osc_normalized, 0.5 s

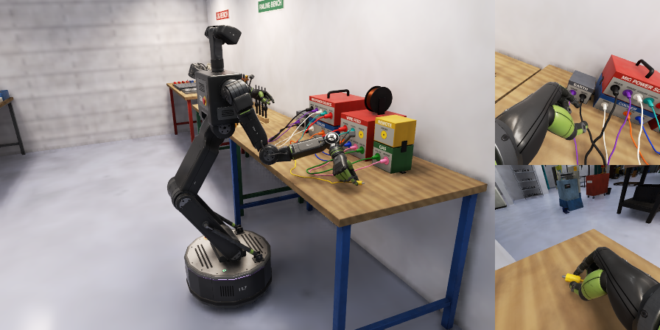R 427 -607 838, 43 -50 -75, -76 -65 0, 3, tips 14 34 124, 16 60 125, 7 45 62, -10 43 56, -22 42 51. L 461 357 1027, 42 -66 -62, -85 -53 -1, 18, tips 15 -23 124, 16 -70 125, 6 -43 74, -10 -40 66, -22 -39 59. Base. Camera -479 -1788 1457, 31 89 -34, 94 -35 -5

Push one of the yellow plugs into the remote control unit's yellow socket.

[0.329, 0.336, 0.520, 0.033, 0.027, 0.524, 1.00, 0.000, 0.006, -0.004, 0.002, -0.006, -0.007, 0.000, 0.000, 0.000, 0.000, 0.000, 0.000, 0.000, 0.000, 0.000, 0.000, 0.000, 0.000, 0.000, 0.000, 0.000, 0.61, 0.000, 0.000, 0.000, 0.000, 0.000, 0.000, 0.000, 0.000, 0.000, 0.000, 0.000, 0.000, 0.000, 0.000, 0.000, 0.000, 0.000, 0.000]
